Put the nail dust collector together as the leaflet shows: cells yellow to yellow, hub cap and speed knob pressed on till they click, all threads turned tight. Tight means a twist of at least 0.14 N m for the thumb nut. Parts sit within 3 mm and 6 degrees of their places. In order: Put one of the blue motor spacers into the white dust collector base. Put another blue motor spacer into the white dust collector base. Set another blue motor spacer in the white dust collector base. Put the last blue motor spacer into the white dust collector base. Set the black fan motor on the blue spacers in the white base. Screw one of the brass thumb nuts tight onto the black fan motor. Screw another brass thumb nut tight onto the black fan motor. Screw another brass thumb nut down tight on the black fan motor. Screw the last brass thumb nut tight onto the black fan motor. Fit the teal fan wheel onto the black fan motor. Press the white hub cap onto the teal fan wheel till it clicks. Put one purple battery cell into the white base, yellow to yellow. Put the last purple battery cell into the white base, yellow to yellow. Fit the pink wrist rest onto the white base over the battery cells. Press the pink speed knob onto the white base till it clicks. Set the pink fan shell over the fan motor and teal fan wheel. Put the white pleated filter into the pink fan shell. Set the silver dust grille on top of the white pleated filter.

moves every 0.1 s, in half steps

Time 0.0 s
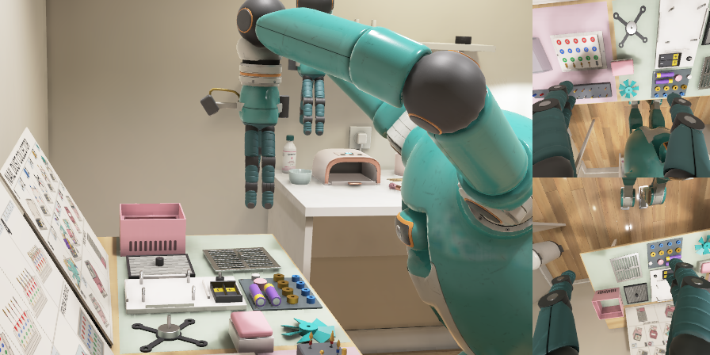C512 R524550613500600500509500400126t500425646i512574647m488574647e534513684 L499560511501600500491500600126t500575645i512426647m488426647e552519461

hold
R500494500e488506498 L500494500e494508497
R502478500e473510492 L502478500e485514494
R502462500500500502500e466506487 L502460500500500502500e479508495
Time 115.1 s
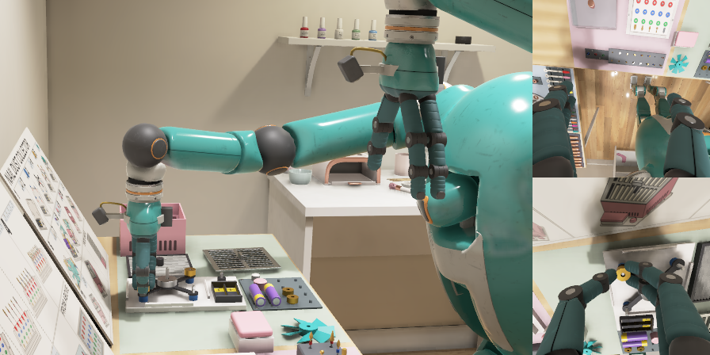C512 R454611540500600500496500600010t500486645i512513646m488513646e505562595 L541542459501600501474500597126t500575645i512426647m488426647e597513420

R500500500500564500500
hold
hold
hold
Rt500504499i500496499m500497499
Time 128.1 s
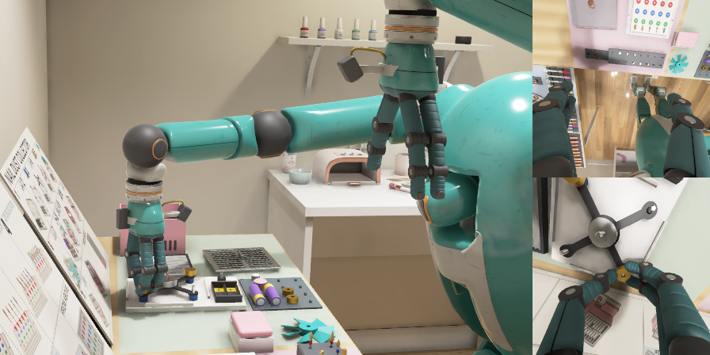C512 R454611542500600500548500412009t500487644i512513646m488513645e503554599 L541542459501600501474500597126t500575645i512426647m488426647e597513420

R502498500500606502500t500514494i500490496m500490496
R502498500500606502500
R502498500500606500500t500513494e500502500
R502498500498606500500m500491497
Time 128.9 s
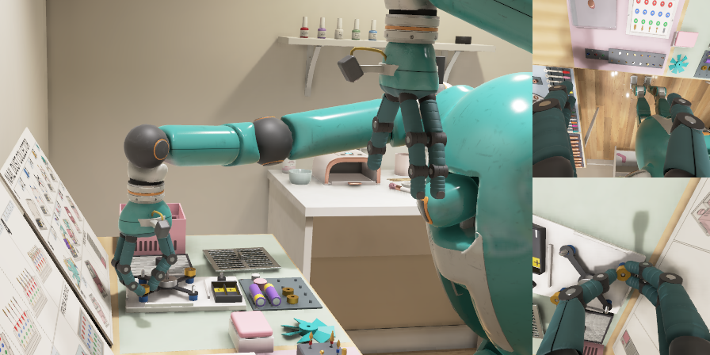C512 R455611541500600501417500444010t500487645i512513646m488513646e504557598 L541542459501600501474500597126t500575645i512426647m488426647e597514420

R500498498498606500500t500511495
R500498498500606502500m500493497
R500500496500606502500
R500498498500606500500
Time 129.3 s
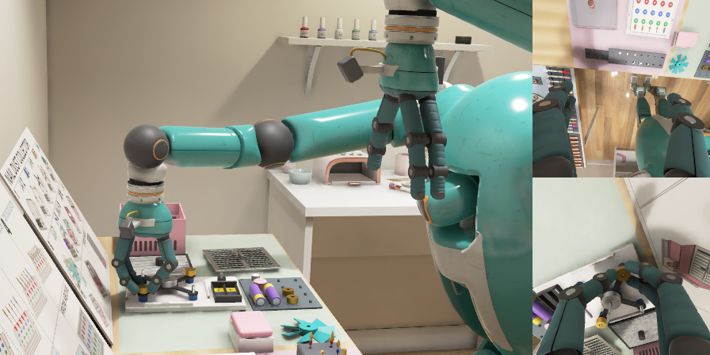C512 R455611541500600500402500519010t500487645i512513646m488514646e504559597 L541542459501600501474500597126t500575645i512426647m488426647e597513420

R500498498498606500500
R500500498500606502500e500504498
R500498498500606502500
R498498498500606500500
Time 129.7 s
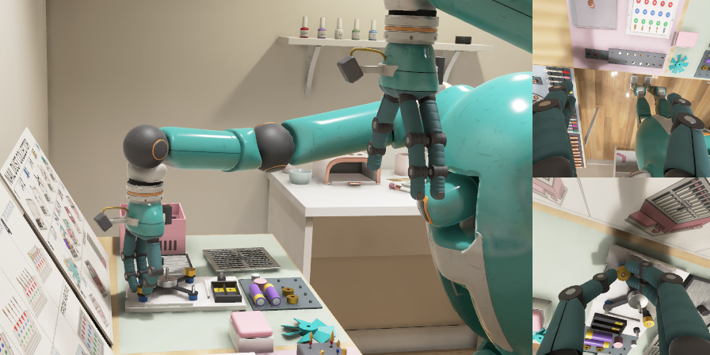C512 R455611540500600500453500588010t500487644i512513646m488514646e505560596 L541542459501600501474500597126t500575645i512426647m488426647e597514420

R498498498500606500500
R500498500500606502500
R500498500500600502500
R500498500500562500500
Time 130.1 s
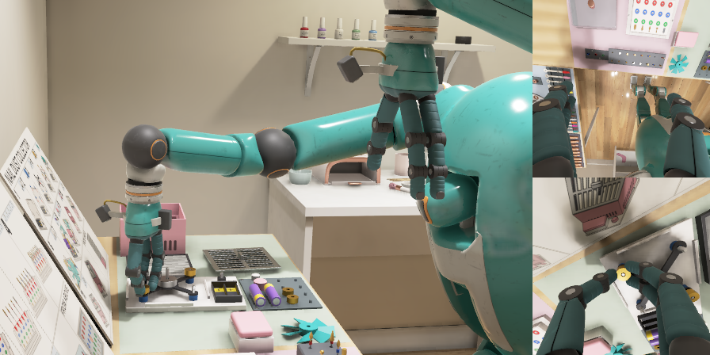C512 R454611540500600500524500597010t500487644i512513646m488514646e506562594 L541542459501600501474500597126t500575645i512426647m488426647e597513420

R500498500500524500500
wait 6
R502496500
hold
hold
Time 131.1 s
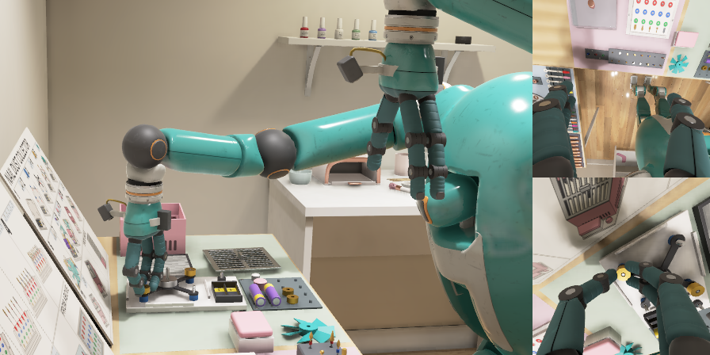C512 R454611540500600500529500596010t500487644i512513646m488514646e506563594 L541542459501600501474500597126t500575645i512426647m488426647e597514420

hold
R500496502500498500500t500505498i500496499m500496499
Rt500501500i500499500m500499500
R500494500500496500500t500499500i500501500m500502500
R500494500500486500500t500498500i500503500m500503500
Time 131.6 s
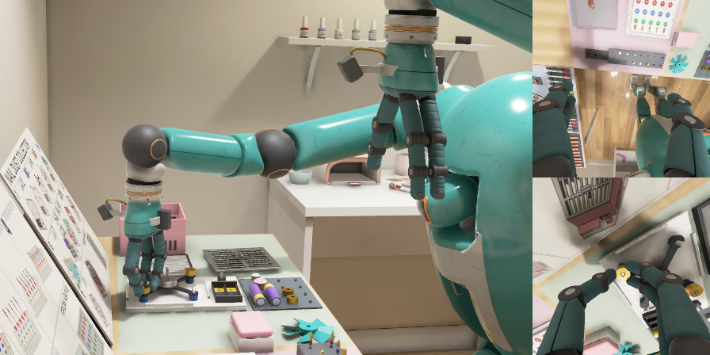C512 R454611540500600500527500596012t500485645i512514647m488515646e506562594 L541542459501600501474500597126t500575645i512426647m488426647e597513420

R502494500500450500500t500498499e497488508
R502498500500412500500
R502500500500394498500i500502500
R504504502502392498500t500498501m500501500
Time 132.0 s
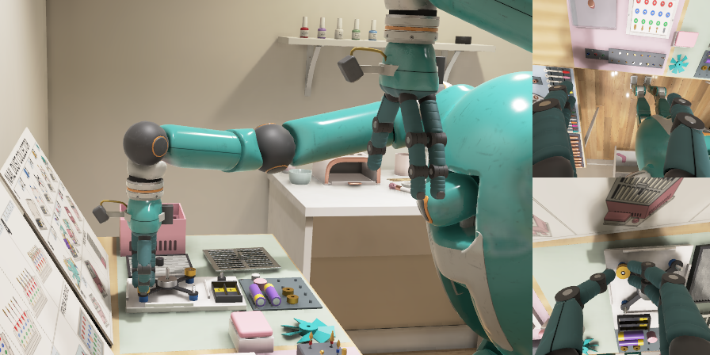C512 R455610540500600500472500596017t500483644i512517647m488517646e505560595 L541542459501600501474500597126t500575645i512426647m488426647e597513420

R502500502500390500500
R500500502500390500500t500498501i500501500
R500500502500390498500
R502500502502390498500m500501501e496486504
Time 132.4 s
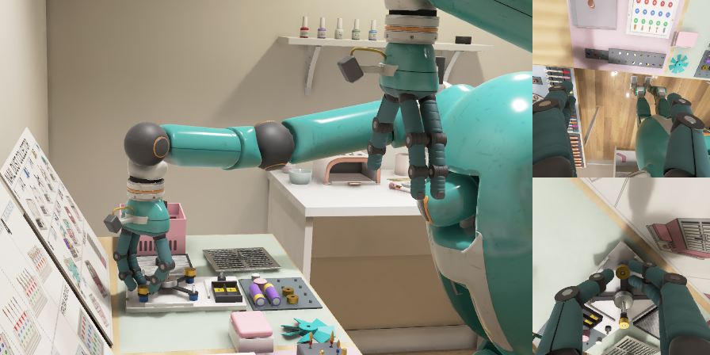C512 R455610541500600500411500546019t500481645i512518647m488517646e504559597 L541542459501600501474500597126t500575645i512426647m488426647e597513420

R500498502502390498500
R500498502500390498500
R500500502500390498500
R498500502500390500500
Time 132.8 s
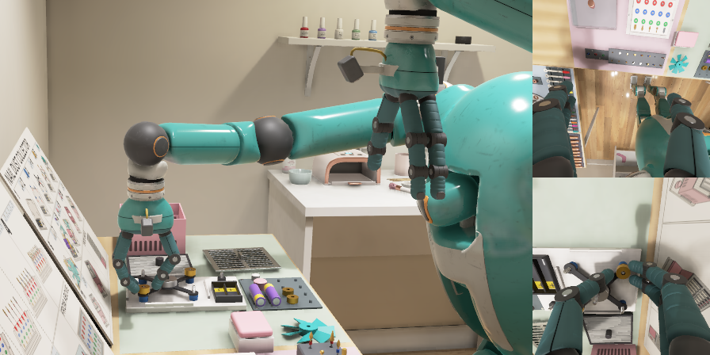C512 R455610541501600500406501466020t500481645i512518647m488519647e504557598 L541542459501600501474500597126t500575645i512426647m488426647e597513420

R498500502500390500500
R498500502500390500500
R498500500502390498500e498484502
R498500500502390498500
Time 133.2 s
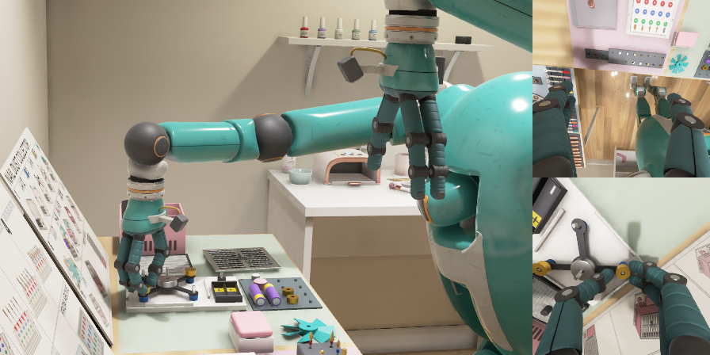C512 R455610541500600500461500408020t500481645i512518647m488519647e503555598 L541542459501600501474500597126t500575645i512426647m488426647e597513420

R498500500500390498500
R498500500500390500500
R498500500500390500500
R498498498500388500500
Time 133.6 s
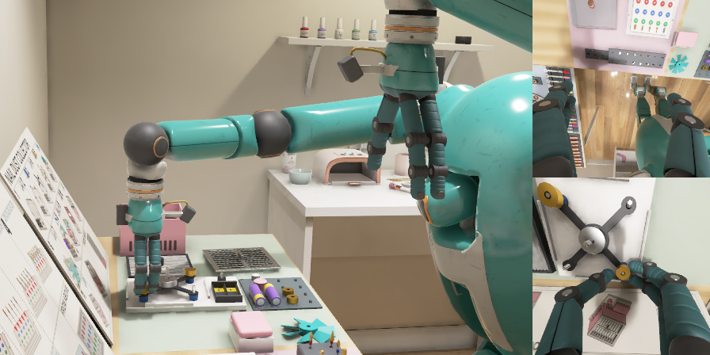C512 R454610542500600500540500408020t500481645i512518647m488519647e503554599 L541542459501600501474500597126t500575645i512426647m488426647e597513420

R498498498502390498500
R498500498502390500500
R500502498500390500500e498490500
R500502500500390498500
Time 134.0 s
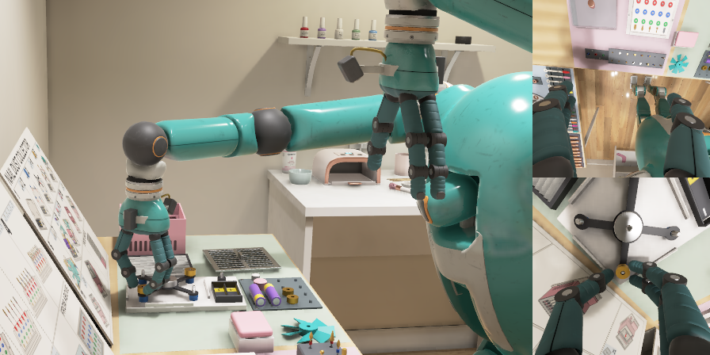C512 R454610541500600500594500467020t500481645i512518647m488519647e503552599 L541542459501600501474500597126t500575645i512426647m488426647e597513420

R500498498502390500500
R502500498502394500500
R500502498500420500500
R500506500500448498500
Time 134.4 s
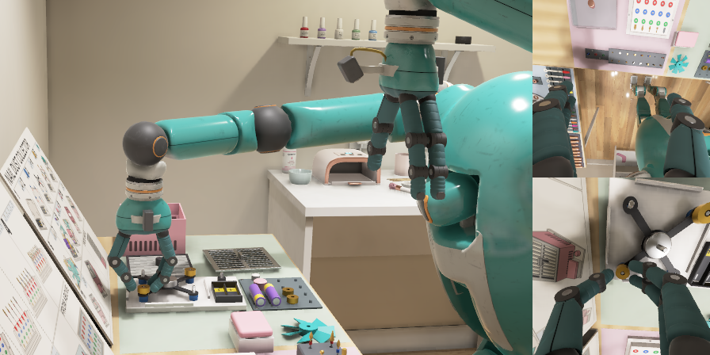C512 R454610541499600500592501539020t500481645i512518647m488519647e503552598 L541542459501600501474500597126t500575645i512426647m488426647e597513420

R500504500500470498500
R500500498500482500500
hold
hold
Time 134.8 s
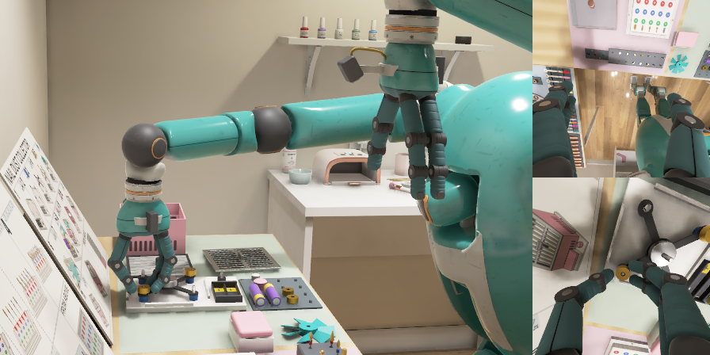C512 R454611541500600500585500553020t500481645i512518647m488519647e503552598 L541542459501600501474500597126t500575645i512426647m488426647e597513420

R500500500500500500500
hold
Rt500504500i500496500m500495500
R500502500t500505500i500495500m500494500
R500504500500502500500t500505500i500495500m500494500
R500504500500504500500t500505500i500495500m500494500
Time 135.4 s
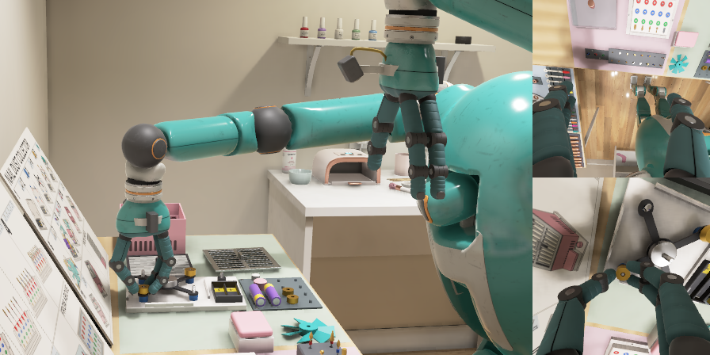C512 R454611541500600500585500553013t500485646i512515647m488514647e503552598 L541542459501600501474500597126t500575645i512426647m488426647e597513420

R500502500500514500500t500504498i500497498m500496498
R500502502500548500500t500513494i500490496m500489495
R500502502500584500500t500520490i500485493m500483492
R500500502500600502500m500484493e498498504
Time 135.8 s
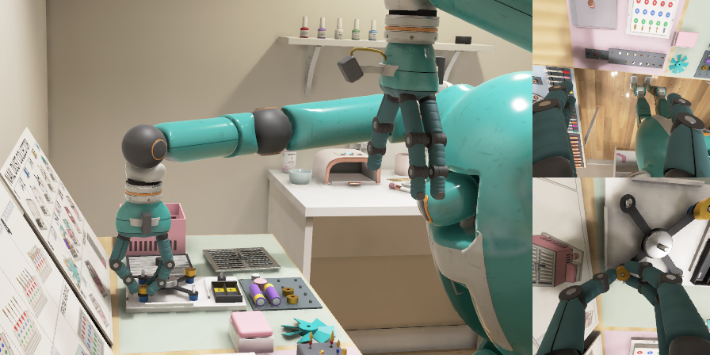C512 R454611541500600500598500521009t500486645i512512646m488512646e503553598 L541542459501600501474500597126t500575645i512426647m488426647e597513420

R500500502500604502500t500520490i500485494m500484493
R500498502498604502500
R500500502498604500500i500486494
R500500502500604500500
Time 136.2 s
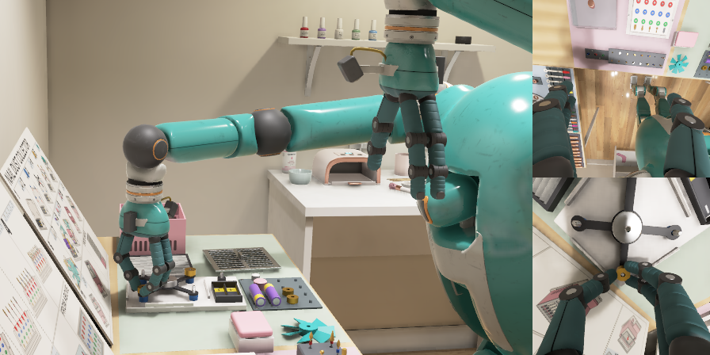C512 R454611541500600500585500447008t500487645i512512646m488512646e503553599 L541542459501600501474500597126t500575645i512426647m488426647e597513420

R502500502500604500500
R502500502500606502500
R502498502500606502500e500500504
R502500500498604502500
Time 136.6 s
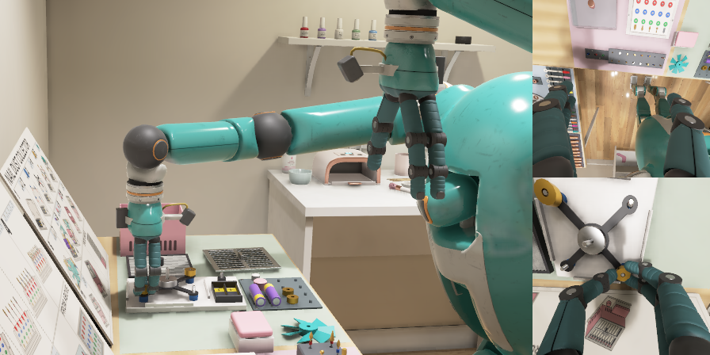C512 R454611542500600501523501403008t500487645i512512646m488512646e503555598 L541542459501600501474500597126t500575645i512426647m488426647e597513420

R502500500498604500500
R502498500500604500500
R502500500500604500500
R502500500500604502500
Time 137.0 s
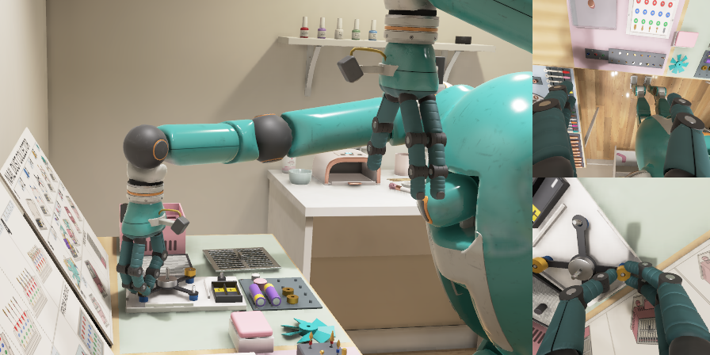C512 R455612541500600500448501414008t500487645i512512646m488512646e504556598 L541542459501600501474500597126t500575645i512426647m488426647e597513420

R502498498500604502500e500502500
R502498498500606500500
R500498498498602500500
R500500498498580502500
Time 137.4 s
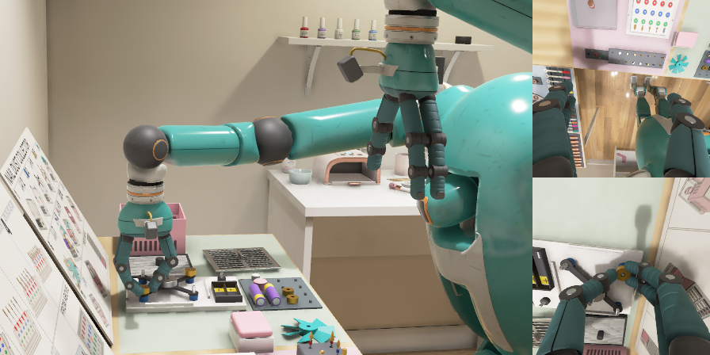C512 R455611541501600500403501475008t500487645i512512646m488512646e504558598 L541542459501600501474500597126t500575645i512426647m488426647e597514420

R500498498500558502500
R500498500500548500500
R500498500500546500500
R500498500500544500500
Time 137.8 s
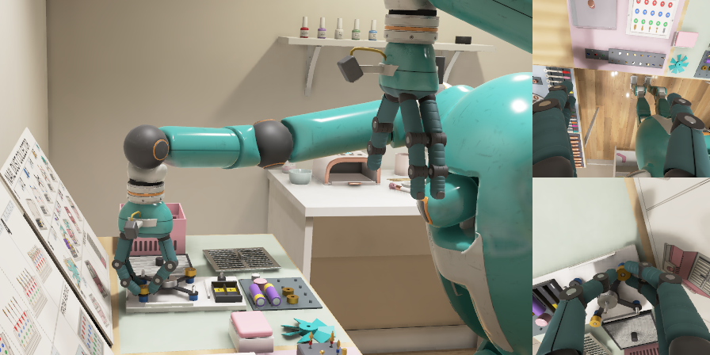C512 R455611541501600500400501510008t500487645i512512646m488512646e504559597 L541542459501600501474500597126t500575645i512426647m488426647e597514420

R500500498500544500500
R500500498500546500500
R500498498500544502500e500496500
R500498500500532500500
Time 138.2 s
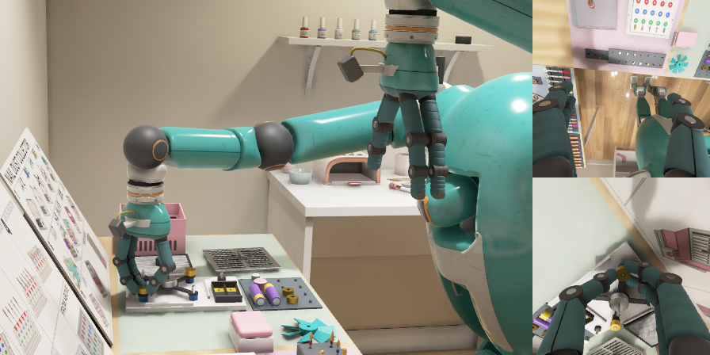C512 R455611541500600500411500545009t500487645i512512646m488513647e504559597 L541542459501600501474500597126t500575645i512426647m488426647e597514420

R500498500500522500500
R500498500500516500500
R500498500500516500500
R500500500500516500500
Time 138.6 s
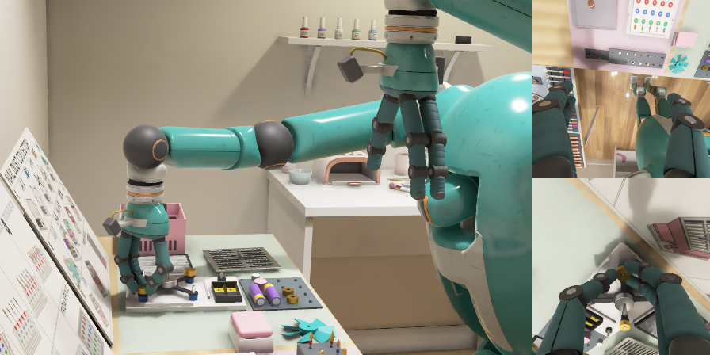C512 R455611541501600500417500556009t500487645i512512646m488513647e504559597 L541542459501600501474500597126t500575645i512426647m488426647e597514420

R500500500500516500500
R500498500500516500500
R500498500500516500500
R500498500500516500500
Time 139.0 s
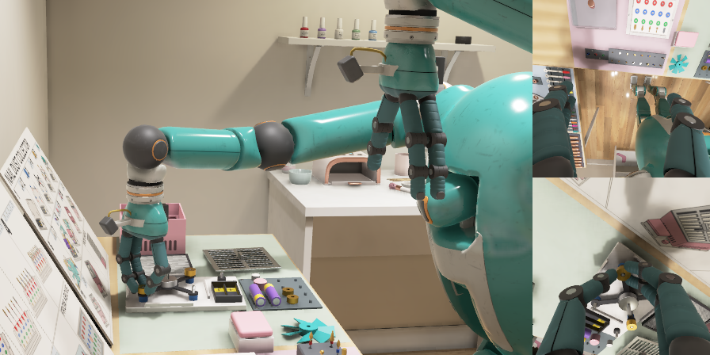C512 R455612541501600500425500566009t500487645i512512646m488513647e504559596 L541542459501600501474500597126t500575645i512426647m488426647e597514420

R500498500500516500500
R500498500500516500500
R500498500500516500500
R500498500500516500500
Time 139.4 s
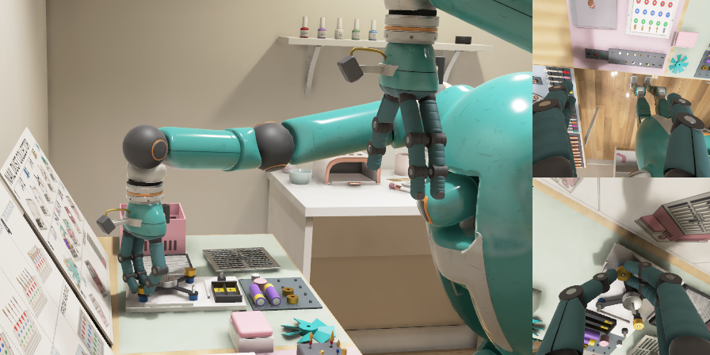C512 R455611541501600500432500574009t500487645i512512646m488513647e505560596 L541542459501600501474500597126t500575645i512426647m488426647e597514420

R500500500500496500500t500520490i500487495m500482492
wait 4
Rt500512495i500492497m500489496
Rt500502499i500498499m500498499
Rt500499500i500501500m500501500
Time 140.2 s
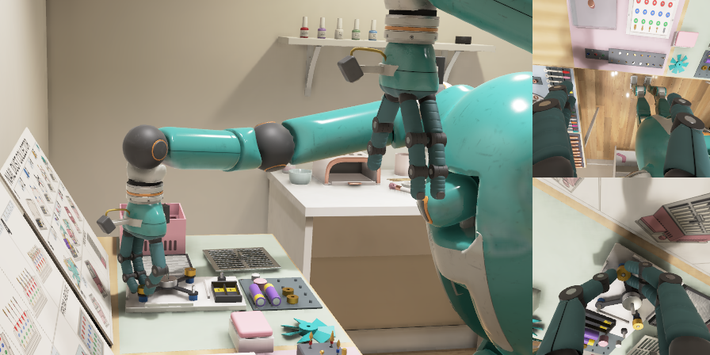C512 R455611541501600500431500572012t500485645i512513646m488515647e505560596 L541542459501600501474500597126t500575645i512426647m488426647e597514420

Rt500498500i500502500m500502500
Rt500497500i500504500m500503500
Rt500497500i500504500m500503500
Rm500503500
Ri500502500
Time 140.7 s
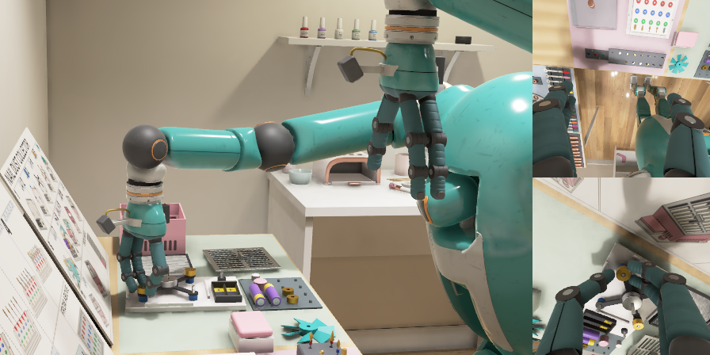C512 R455611541501600500431500573019t500482645i512517646m488518647e505560596 L541542459501600501474500597126t500575645i512426647m488426647e597514420

Rt500499500
Rt500499500i500501500
R500498500t500499500i500501500
R500494500t500499500
R500488500t500499500
R502478502500496500500
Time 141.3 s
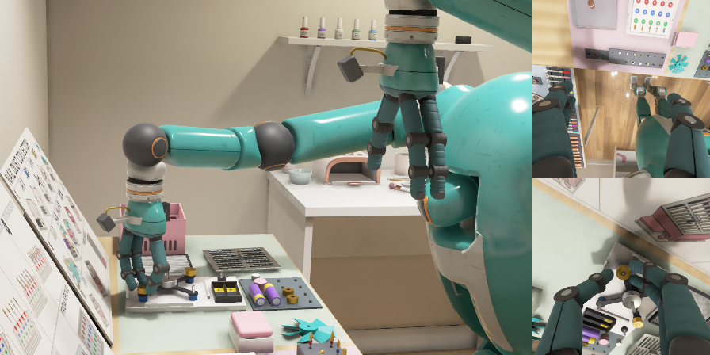C512 R455611541501600500431500573021t500481645i512519646m488519647e504559596 L541542459501600501474500597126t500575645i512426647m488426647e597514420

R510472503500488500500
R523472506500474500500
R537476511500456500500
R553484516500434498500
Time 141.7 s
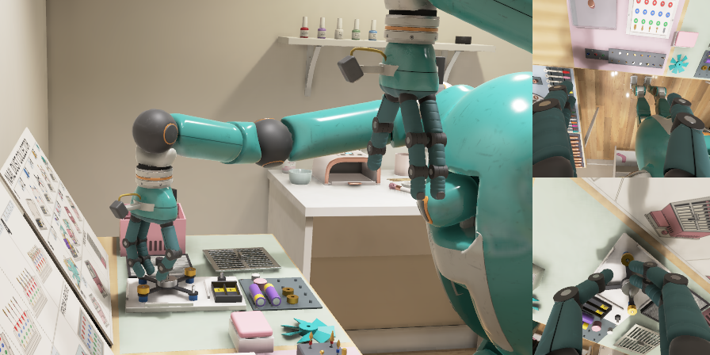C512 R460604542500600500418500558022t500480645i512519646m488519647e504559601 L541542459501600501474500597126t500575645i512426647m488426647e597514420

R566492521502416498500e497496564
R576498524502406498500e497490568
R580498524502402498500e501486566
R582500524500400498500e502482560
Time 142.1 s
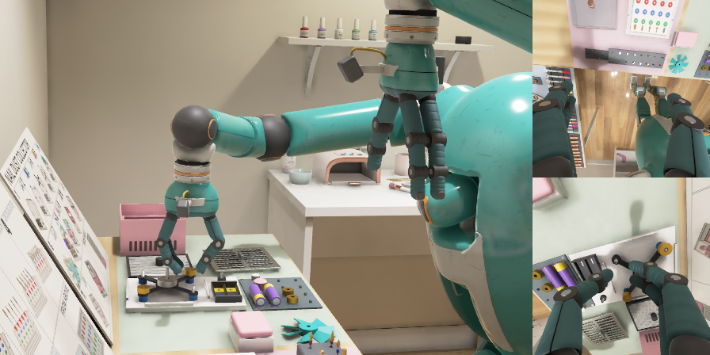C512 R475603547499600501400499494022t500480645i512519646m488519647e503558615 L541542459501600501474500597126t500575645i512426647m488426647e597514420

R580502526500400496500e504486554
R580504526502400496500e505494546
R580504524502400498500
R580506524502400498500
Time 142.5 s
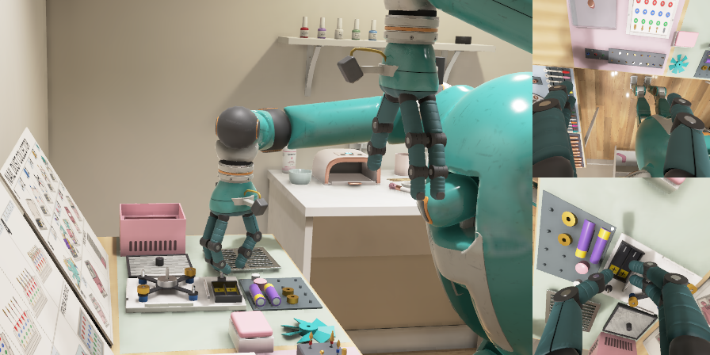C512 R493603553499600500431500428022t500480645i512519646m488519647e505556626 L541542459501600501474500597126t500575645i512426647m488426647e597514420

R580514524502402498500
R578522524502404498500
R572526523502412498500
R557528518500426498500
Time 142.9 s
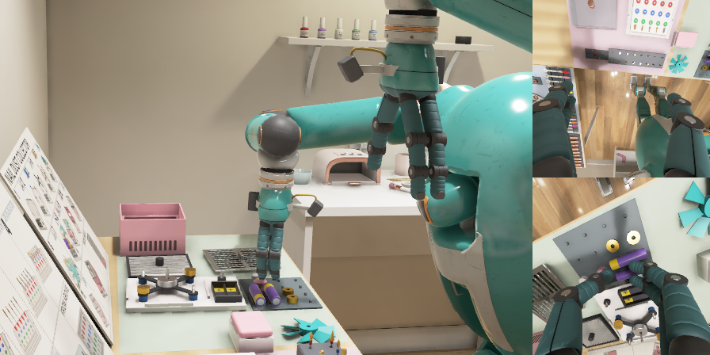C512 R509608558499600501495500400022t500480645i512519646m488519647e507558632 L541542459501600501474500597126t500575645i512426647m488426647e597514420

R541526513500446498500
R527518508502468498500
R514510503502484498500
hold
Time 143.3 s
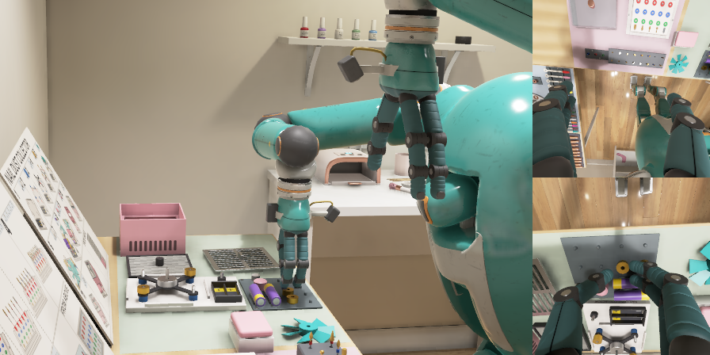C512 R516612560499600501523501403022t500480645i512519646m488519647e508560634 L541542459501600501474500597126t500575645i512426647m488426647e597514420

hold
hold
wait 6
R500502500
hold
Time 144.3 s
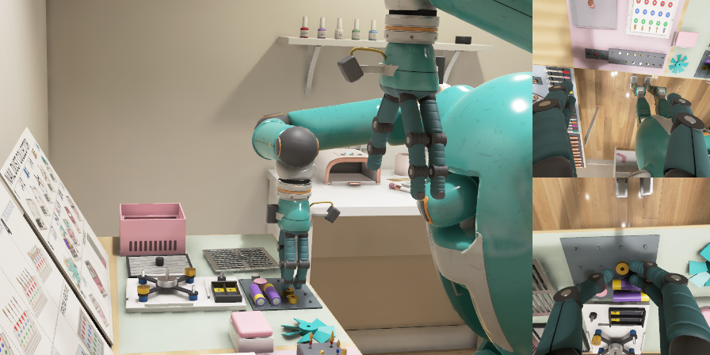C512 R516612560500600501523501403022t500480645i512519646m488519647e508560634 L541542459501600501474500597126t500575645i512426647m488426647e597514420

hold
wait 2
R500504500
R500508502
R500510502
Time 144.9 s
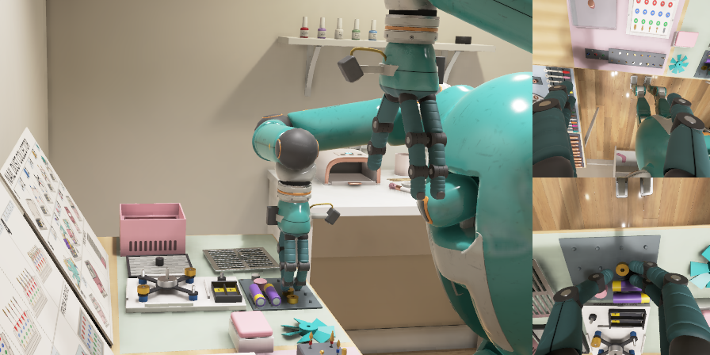C512 R516613560500600501523501403022t500480645i512519646m488519647e508560634 L541542459501600501474500597126t500575645i512426647m488426647e597514420

R498510500
R500510500
R500510500
R500512500
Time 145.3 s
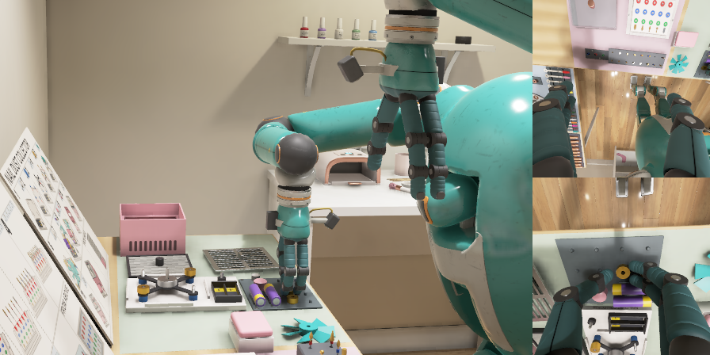C512 R516615560500600501523501403022t500480645i512519646m488519647e508562634 L541542459501600501474500597126t500575645i512426647m488426647e597514420

R500512500
R500512500
R500500500
hold
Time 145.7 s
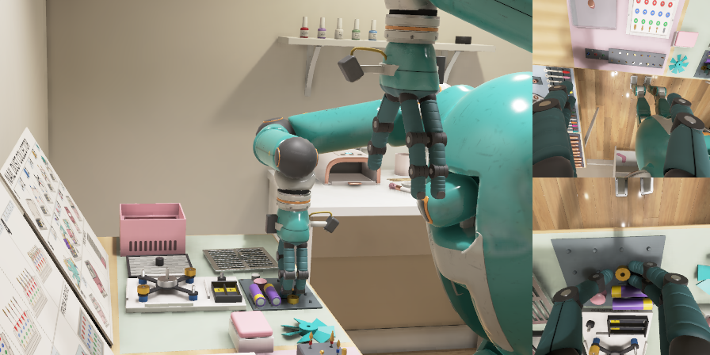C512 R516616560500600500523500403021t500480645i512518646m488518646e508562635 L541542459501600501474500597126t500575645i512426647m488426647e597514420

hold
Rm500501500
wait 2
Rt500503500i500498500m500497500
R502502500t500504500i500496500m500495500
Rt500504500m500495500
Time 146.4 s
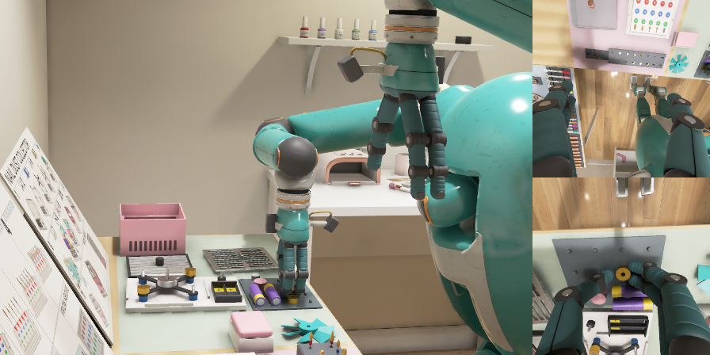C512 R516616560500600501523501403019t500482645i512518646m488517647e508562634 L541542459501600501474500597126t500575645i512426647m488426647e597514420

R500502500t500501500i500499500m500499500
Rt500507498i500496499m500495498
Rt500514494i500491496m500489496
Rt500516492i500488495m500487494
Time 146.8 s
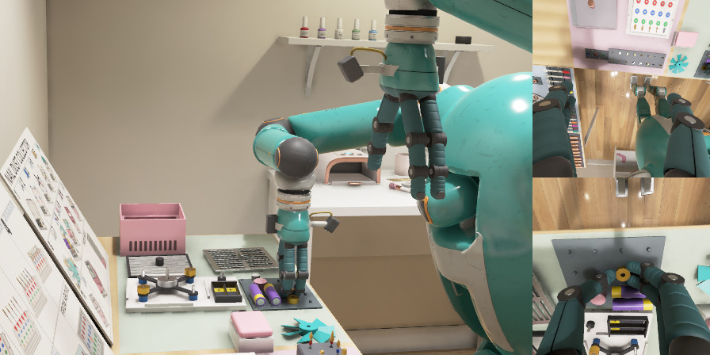C512 R516616560500600501523501403013t500485645i512515646m488515646e508562634 L541542459501600501474500597126t500575645i512426647m488426647e597514420

Rt500513494i500490496m500488495
hold
Rt500507498i500494499m500492498
hold
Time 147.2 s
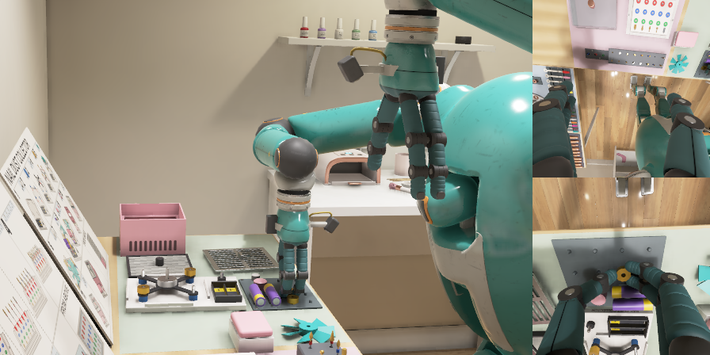C512 R516616560500600501523501403010t500486644i512513645m488514646e508562634 L541542459501600501474500597126t500575645i512426647m488426647e597514420

R500494500t500508497i500494498
R498486500t500508497i500495498
R492472501500496500500t500507497i500496498m500493497
R482460499500490500500m500494498
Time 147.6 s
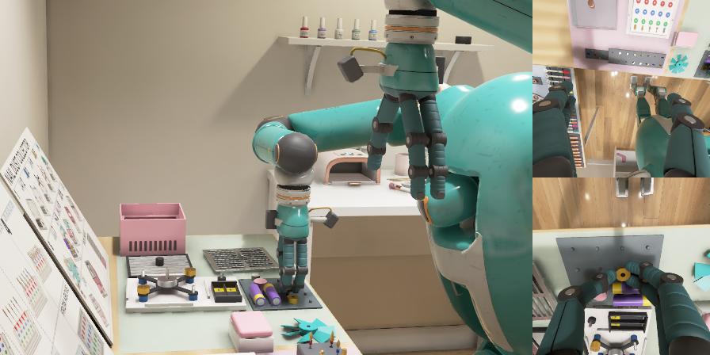C512 R516614560500600501524501403011t500486645i512513646m488513646e508561634 L541542459501600501474500597126t500575645i512426647m488426647e597514420

R460454501500478500500t500506498i500497499
R434454503500464500500
R404464503500450500500
R382478505500438500500i500496499
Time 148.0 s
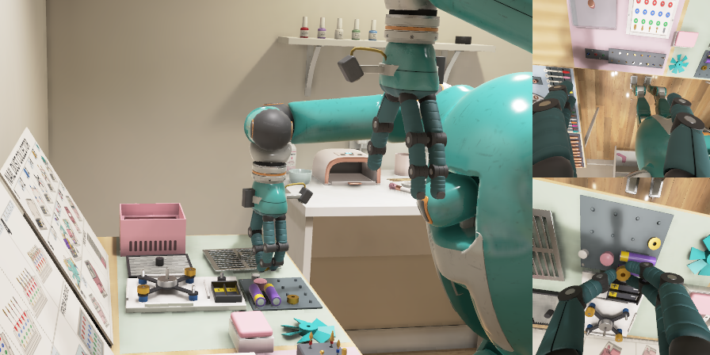C512 R502604560500600500548500412011t500486645i512514646m488514646e507554635 L541542459501600501474500597126t500575645i512426647m488426647e597514420

R370490506500430500500t500507497
R366496506500428500500t500508497i500495498m500493497
R366500506502426502500
R370502504500428502500
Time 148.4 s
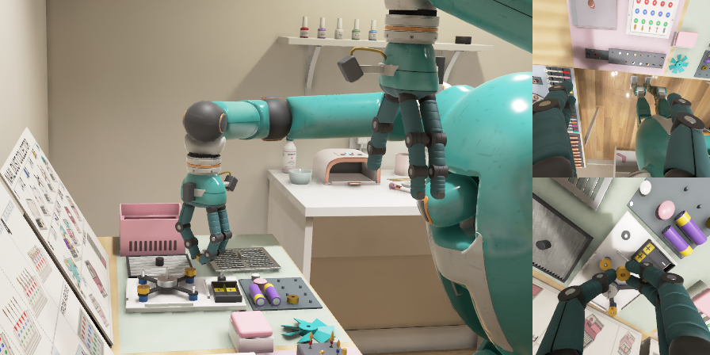C512 R477603561501600500582499442011t500486645i512513646m488513646e505551629 L541542459501600500474500597126t500575645i512426647m488426647e597514420

R384510503500438502500
R404518503500448502500
R434520503500462502500
R460516501500478502500
